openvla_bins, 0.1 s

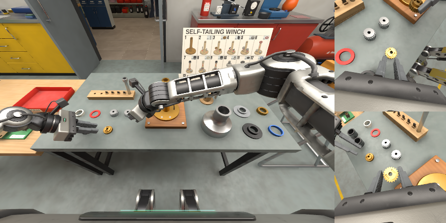R -141 7 485, -57 27 77, 46 -68 57, 41. L -318 73 484, 56 24 79, 50 67 -56, 21. Base. Head 0 50. Camera 469, 0 -64 -77

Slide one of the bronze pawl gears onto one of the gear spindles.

146 127 124 128 129 129 3 128 128 128 128 128 128 48 128 128 128 128 128
